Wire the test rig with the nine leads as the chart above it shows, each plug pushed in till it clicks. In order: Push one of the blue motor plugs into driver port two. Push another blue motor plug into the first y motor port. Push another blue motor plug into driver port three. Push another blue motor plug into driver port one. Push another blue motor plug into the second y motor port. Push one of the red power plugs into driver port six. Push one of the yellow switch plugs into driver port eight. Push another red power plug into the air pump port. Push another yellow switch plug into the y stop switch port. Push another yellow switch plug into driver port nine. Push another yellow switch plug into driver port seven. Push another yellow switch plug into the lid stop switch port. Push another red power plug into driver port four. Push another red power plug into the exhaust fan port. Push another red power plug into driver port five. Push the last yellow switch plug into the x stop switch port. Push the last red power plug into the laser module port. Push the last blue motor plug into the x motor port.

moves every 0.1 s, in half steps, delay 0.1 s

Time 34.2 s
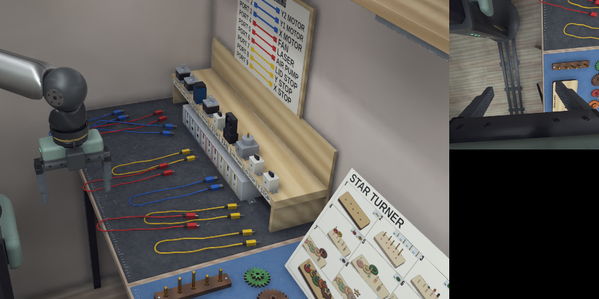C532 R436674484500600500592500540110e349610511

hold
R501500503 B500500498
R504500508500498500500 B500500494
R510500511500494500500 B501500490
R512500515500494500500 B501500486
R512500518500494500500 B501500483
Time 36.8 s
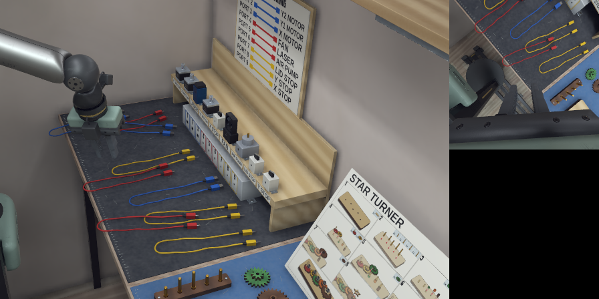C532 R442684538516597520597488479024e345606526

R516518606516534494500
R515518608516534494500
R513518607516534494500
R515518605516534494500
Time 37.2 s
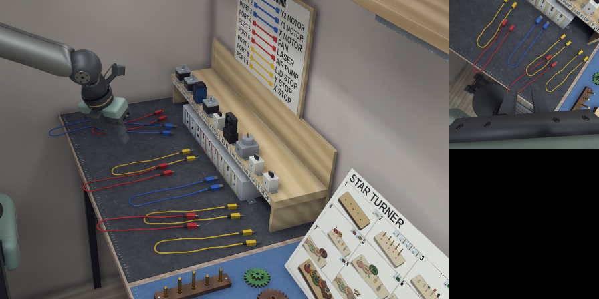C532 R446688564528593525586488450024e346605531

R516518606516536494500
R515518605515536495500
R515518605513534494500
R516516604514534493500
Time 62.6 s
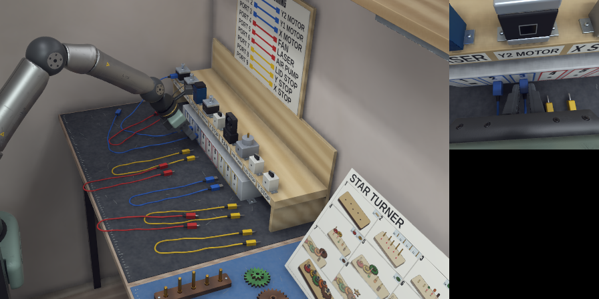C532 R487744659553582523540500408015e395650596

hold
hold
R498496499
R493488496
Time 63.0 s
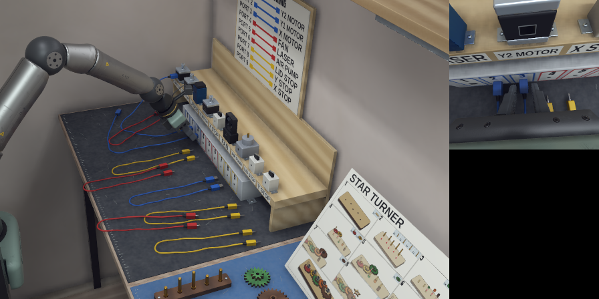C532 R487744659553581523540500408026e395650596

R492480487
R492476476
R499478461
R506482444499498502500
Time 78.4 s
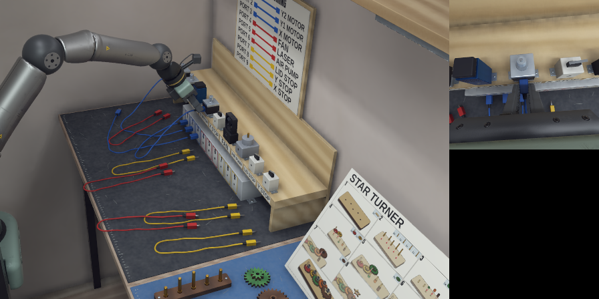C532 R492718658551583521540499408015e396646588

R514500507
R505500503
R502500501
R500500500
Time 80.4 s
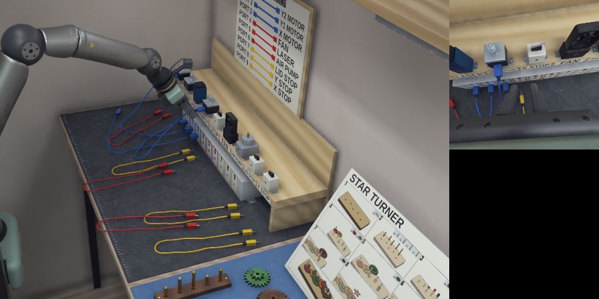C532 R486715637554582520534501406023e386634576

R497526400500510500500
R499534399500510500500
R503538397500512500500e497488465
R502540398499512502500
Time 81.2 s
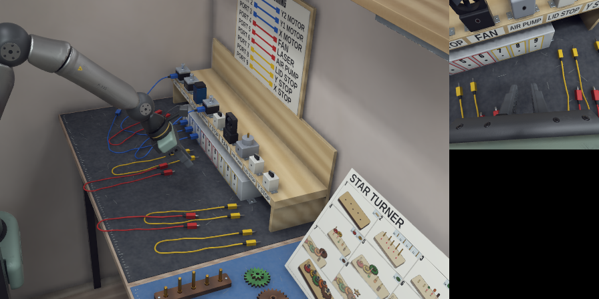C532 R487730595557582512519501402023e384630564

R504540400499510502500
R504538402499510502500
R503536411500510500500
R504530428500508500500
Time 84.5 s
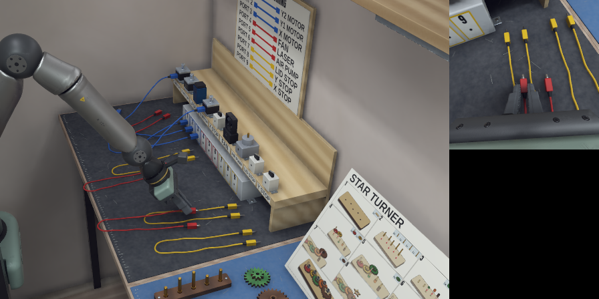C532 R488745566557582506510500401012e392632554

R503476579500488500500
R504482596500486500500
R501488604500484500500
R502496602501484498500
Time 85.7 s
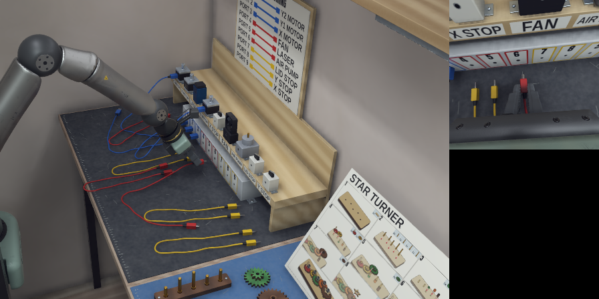C532 R492743621552582522539499408012e399640574

hold
hold
hold
R512496503
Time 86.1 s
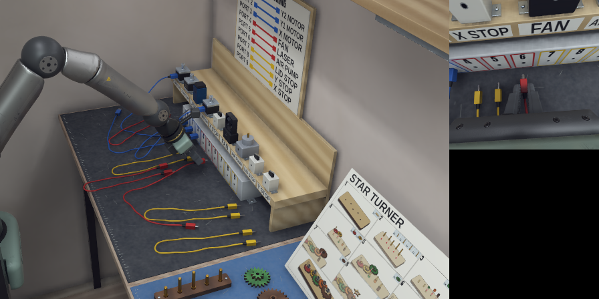C532 R493744623553582523540500408012e400641574

R523494505
R526498508
R523500508
R523500508
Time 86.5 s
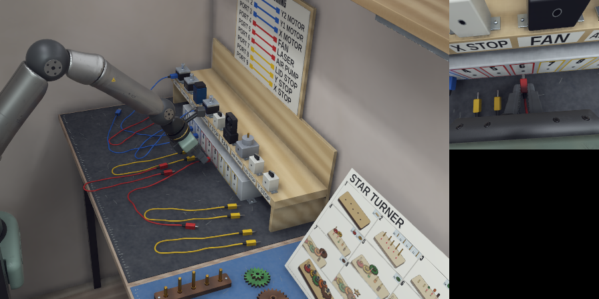C532 R498744625553582523540500408012e402643574

R522500510
R524500511
R530500513
R524500511
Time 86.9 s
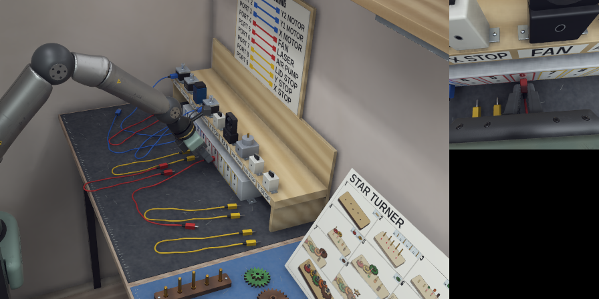C532 R501744626551583522540500408012e405645575

hold
R513498506
R506498502
R502498501
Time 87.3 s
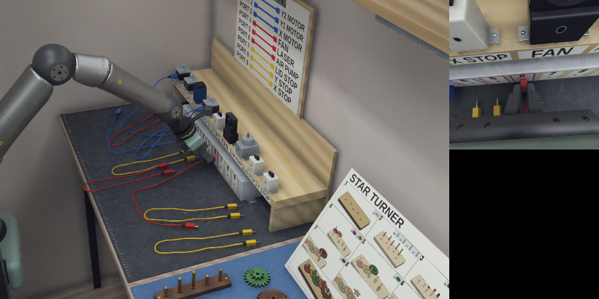C532 R501744626551583522540500408012e405646574

R498498499
hold
hold
R498498499501500498510
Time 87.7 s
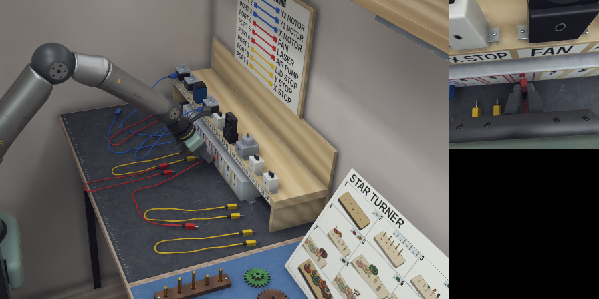C532 R501744626552582523540500408012e405645575

hold
hold
hold
R498498499
R493490496
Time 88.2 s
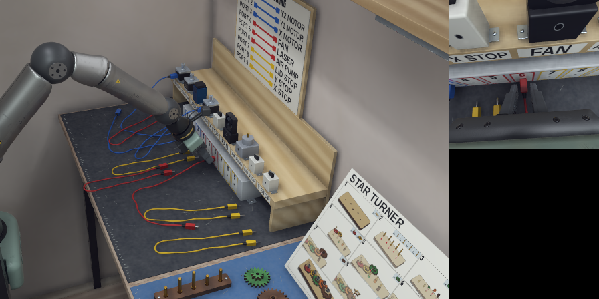C532 R500744626553582523540500408022e404645575

R489480491
R494474477500502500500
R500476460500506500500
R511482440499510502500
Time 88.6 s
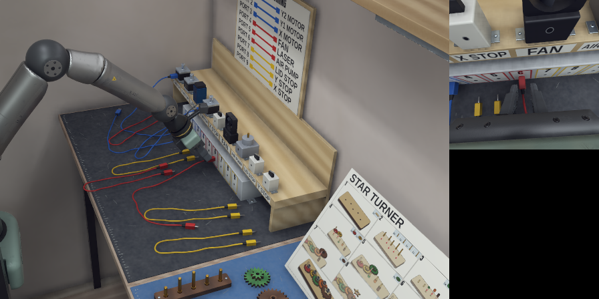C532 R499740623553582523539500408022e402642572

R519490427499512502500
R533500414500514500500
R541510405500516500500
R546516401500516500500
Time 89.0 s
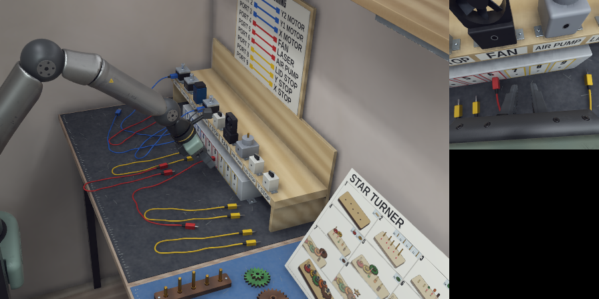C532 R503737607555582518531500405022e402640566

R547514399500516500500
R542512403500516500500
R537512414499514502500
R526508438498510499500
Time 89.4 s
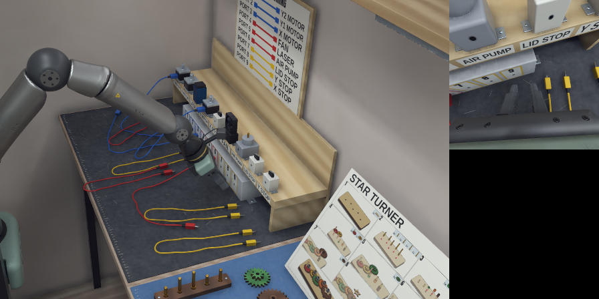C532 R514741583556582510518500402022e409643557

R515504462498506499500
R507502483
hold
hold
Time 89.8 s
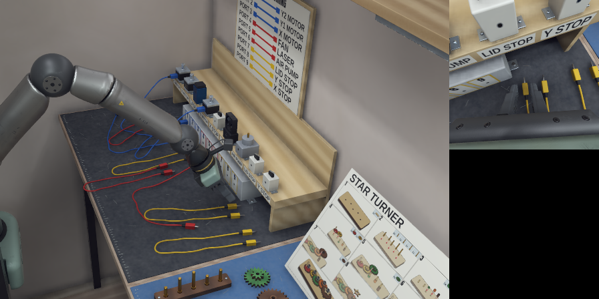C532 R517742576557582507514499401022e410644556

R499500502
R500502500
R497514501502496501500
R497530501503492499500
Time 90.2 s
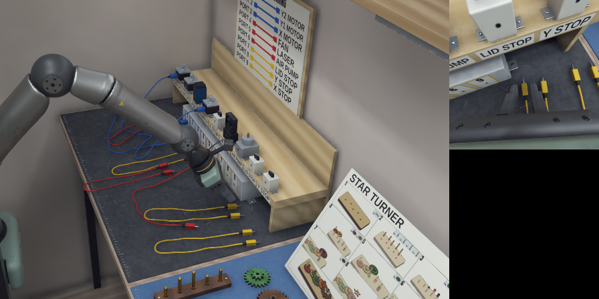C532 R517742576557582507514499401022e410644556

R500536500
R500532500500496500500
R499520502
hold
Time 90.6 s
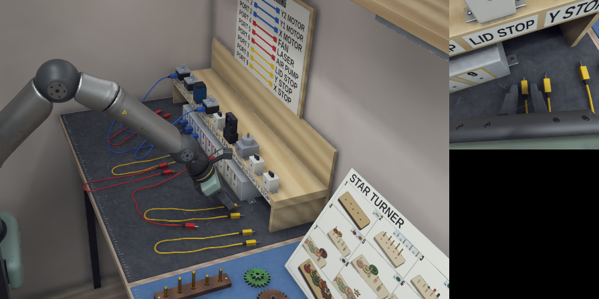C532 R517749576556582511518500402022e413647554

hold
hold
R501500498500500500478
hold
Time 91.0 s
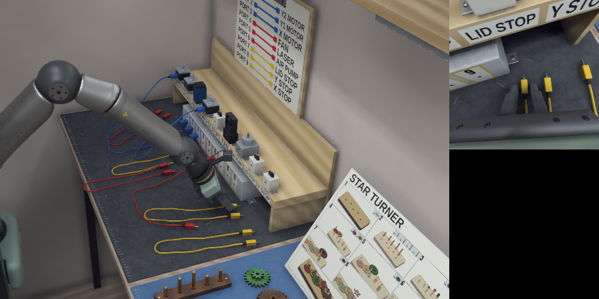C532 R517750576556582511519500402022e413647554

R500500500
hold
R500498500
R499488502
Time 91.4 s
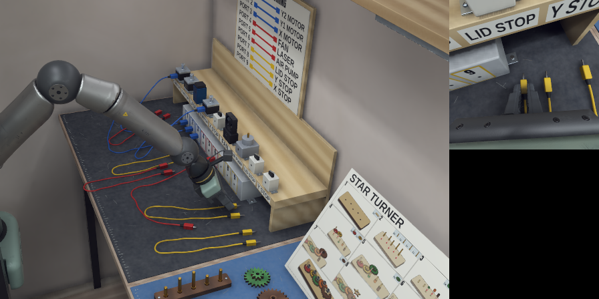C532 R517750576556582511519500402011e413647553

R496474507
R487466520500494500500
R477468535500488500500
R467478555500486500500
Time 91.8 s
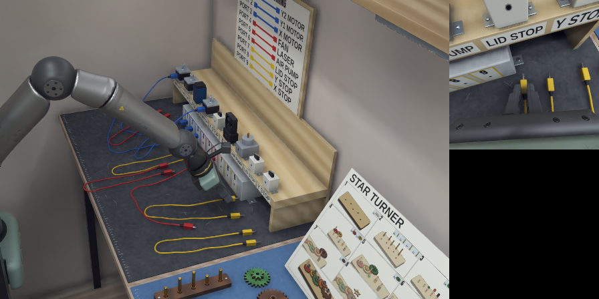C532 R515744579556582512522500402011e411644553

R458492571500482500500e483486508
R456504578500480500500e488492511
R457510577500482500500e492496516
R467510562500486500500e495498516
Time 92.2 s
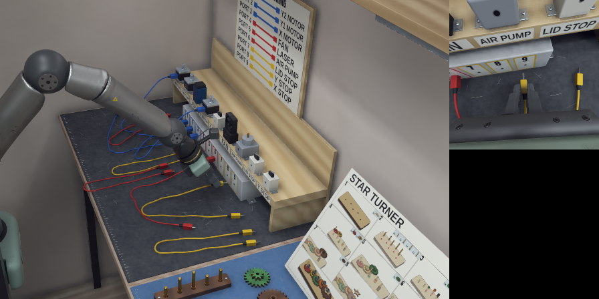C532 R506743594554582520534500406011e407641555

R480506535500490500500
R490504515
hold
hold
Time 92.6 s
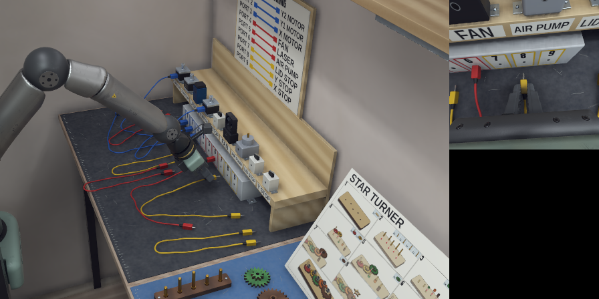C532 R502744601553582523540500408011e406641558

hold
hold
R513500502
R525500502
R527500506
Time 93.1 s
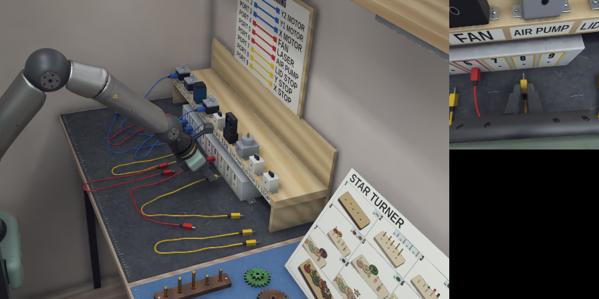C532 R504744602553582523540500408011e407641557

R523498508
R527500510
R528502511
R528500511
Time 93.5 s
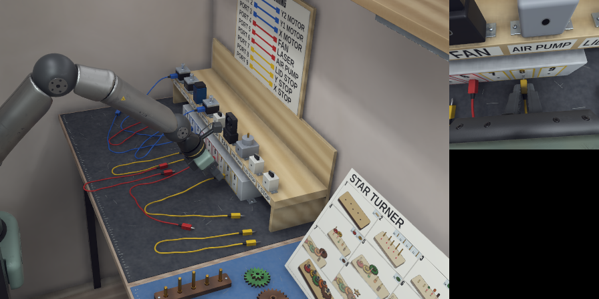C532 R510744604552582523540500408011e411646558

R528500511
R525500509
R522500510
R516500505
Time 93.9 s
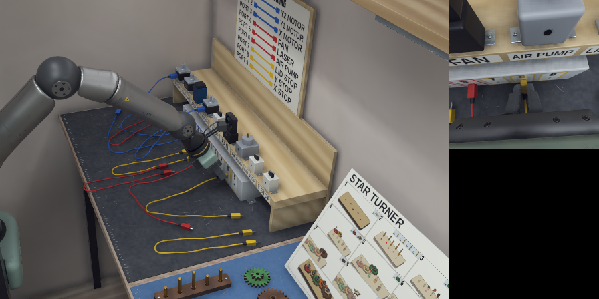C532 R511744604550584522540500408011e413647559

R508500503
R503500499
R500500500
hold
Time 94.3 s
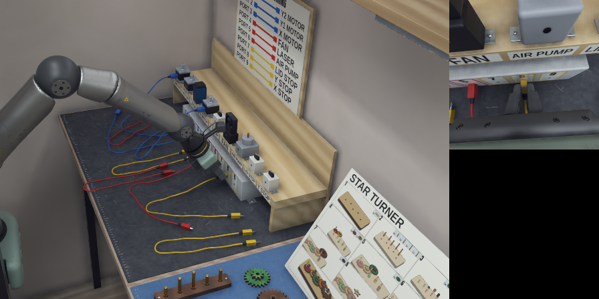C532 R511744604552582523540500408011e412646558

hold
R500498500501500498512
hold
hold
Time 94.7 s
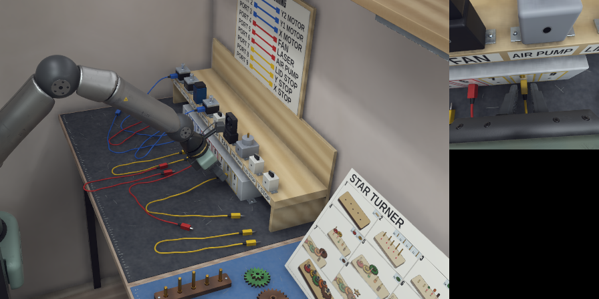C532 R511744604553582523540500408023e412646558

hold
R495496497
R490484493500502500500
R483478482500506500500
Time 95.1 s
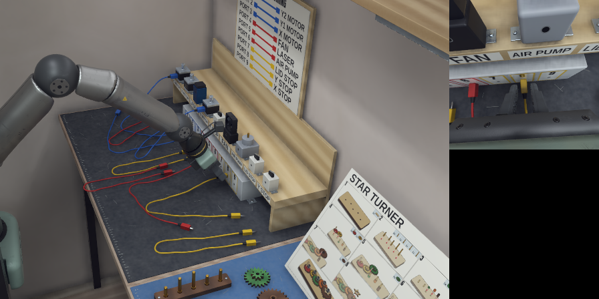C532 R510743604553582523540500408023e411645558

R476478467499510502500
R470484447499518502500
R465490426500528500500
R459496413500532500500
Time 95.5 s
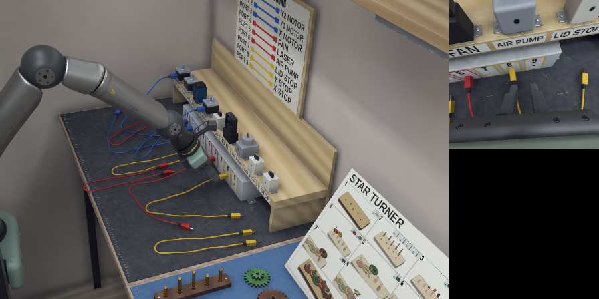C532 R504739594555582517529500404023e404640558

R457502402500536500500
R457508398500538500500
R456512399500538500500
R457512402499538502500
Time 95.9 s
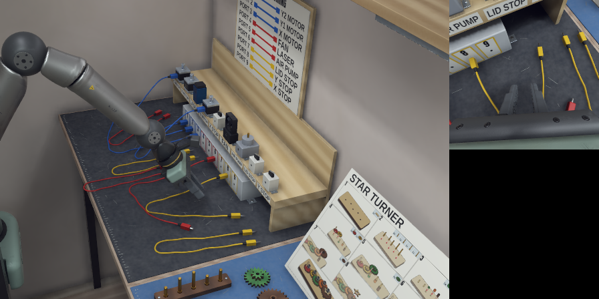C532 R493740570558582500499501400023e392633562

R461510407499534502500
R468508424499528502500
R478506450500520500500
R490504475498510499500
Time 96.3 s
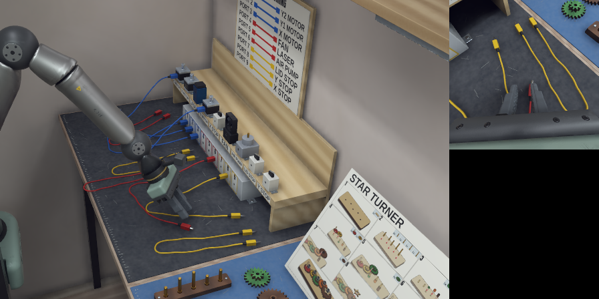C532 R487742554556582488479501402023e388632565

R498502489
hold
hold
R499502502499504502500
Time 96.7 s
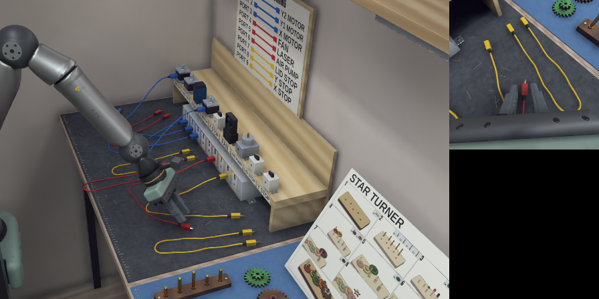C532 R486742552556582486476500403023e388632566

R499506502499508502500
R498510503500510500500
R497516501500514500500
R497520501500514500500
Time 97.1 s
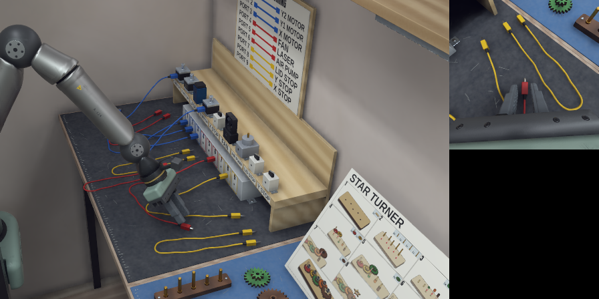C532 R485744552554582483470500405023e388633570

R499522502500512500500
R499522502500508500500
R499520502
R498512499
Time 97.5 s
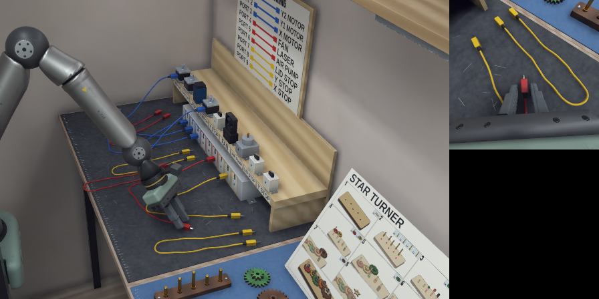C532 R485749553553582478463500407023e390636577

hold
hold
hold
R500500500500500500477
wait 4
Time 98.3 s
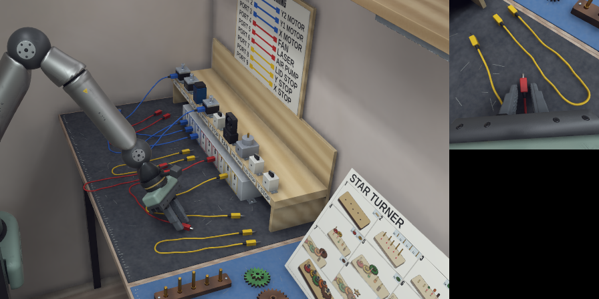C532 R485750553553582478462500407023e391637577

hold
hold
hold
R502492501
R503480502
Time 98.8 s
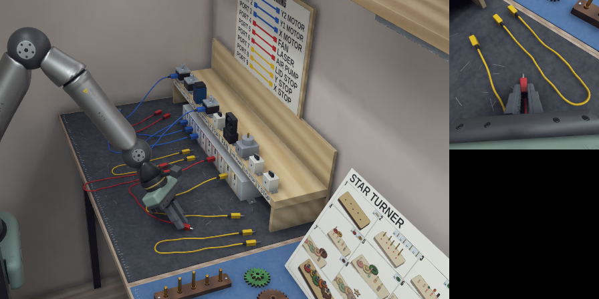C532 R485749553553582478462500407012e391637577

R505470511500494500500
R512462522500486500500
R517458535500480500500
R526454548500472500500
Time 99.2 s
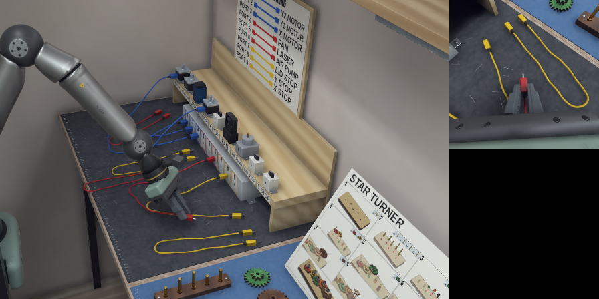C532 R487742556554582482469500405012e388634574

R531452561500466500500
R534452568502464501500
R535456574502464501500
R538458573500462500500
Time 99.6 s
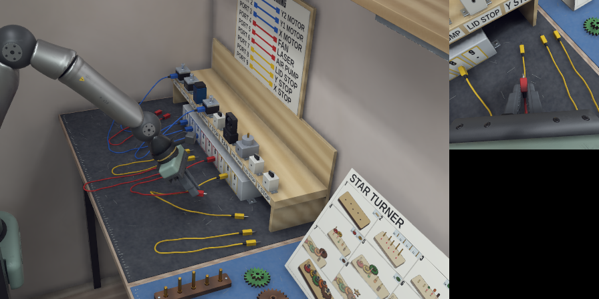C532 R494732570556583496494500400012e387631565

R540460577501462498500
R542462575503464499500
R541466572500464500500
R538470566500466500500
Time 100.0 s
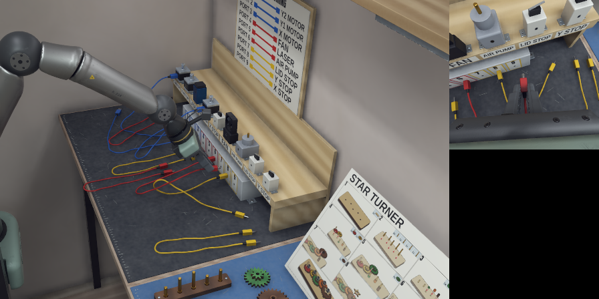C532 R503723587555582513522500402012e392632558

R533476552503474499500e535518480
R523484534501482498500e524514485
R512492518500490500500
R503496509
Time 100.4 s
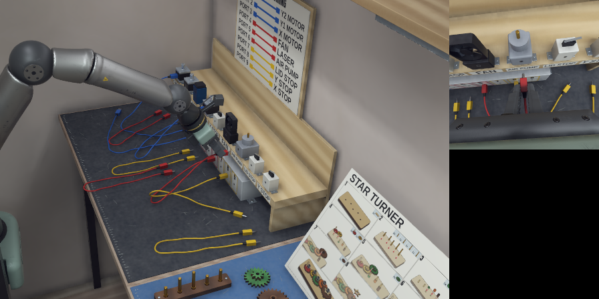C532 R509719597552582522539500408012e399636555

hold
hold
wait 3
R499502497
hold
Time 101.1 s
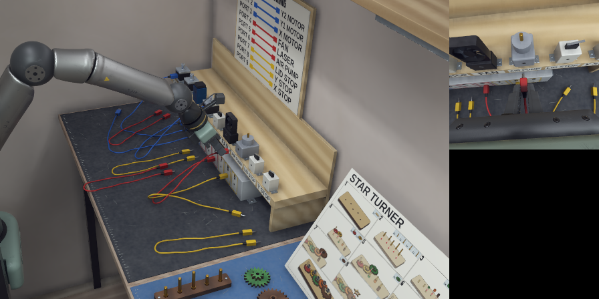C532 R509718597552582523540500408012e400636555

R500500500
hold
hold
R511500502501500498500
R523498505
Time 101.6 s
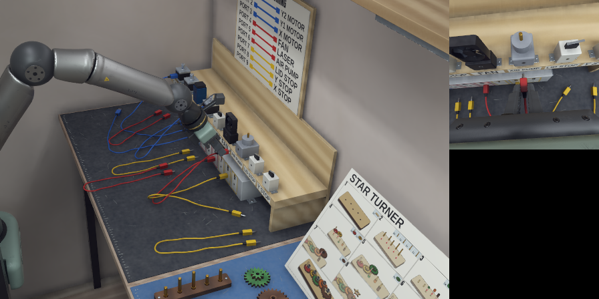C532 R509718597552582523540500408012e400637555

R526500508
R522498510
R521500509
R522500510
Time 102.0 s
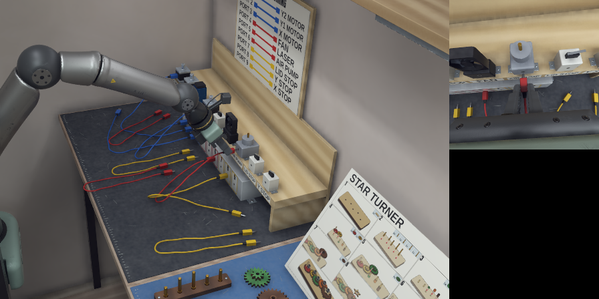C532 R514718599552582523540500408012e404639556

R526500512
R527500513
R524500511
R522500510
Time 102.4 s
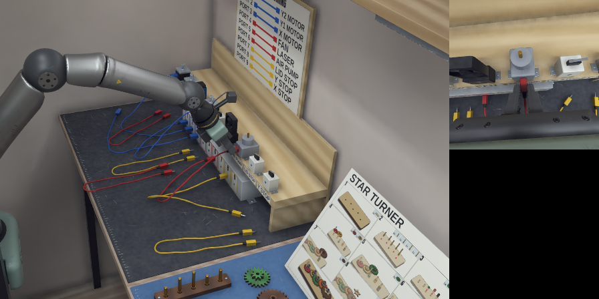C532 R517718599551583522540500408012e407642557

R514500507
R507500504
R503500502
R500500500
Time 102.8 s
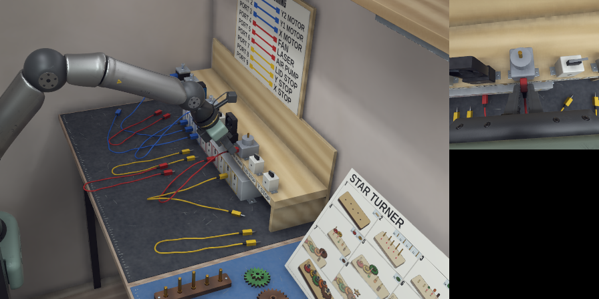C532 R517718599551583523540500408012e406641557

hold
hold
hold
R499500502500500500510
hold
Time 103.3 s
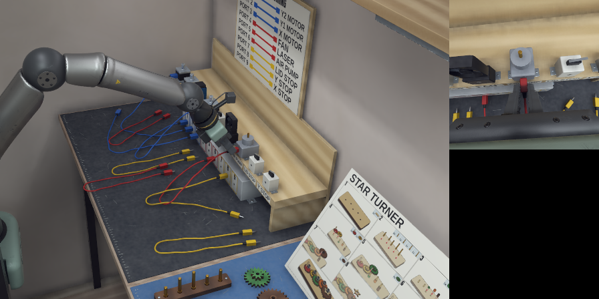C532 R517718599552582523540500408012e406641556

hold
hold
R498498499
R493490496
R489482491500502500500
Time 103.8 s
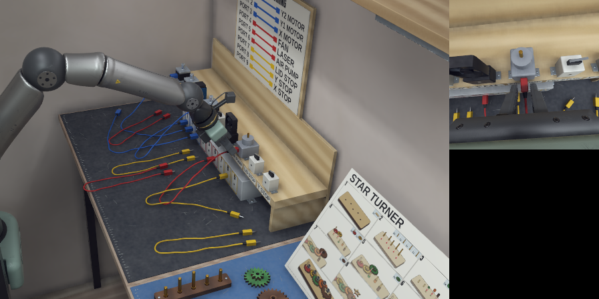C532 R516718600552582523540500408022e405640557

R487480480498506499500
R488484471498512499500
R489490462500518500500
R495498456500520500500
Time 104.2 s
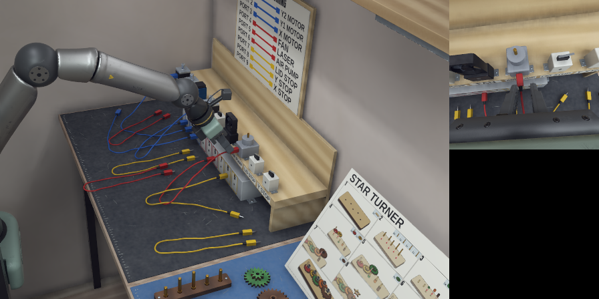C532 R513714594554582519534500406022e400637556

R499510458500522500500
R502518461500524500500
R505528463500524500500
R510536463500526500500
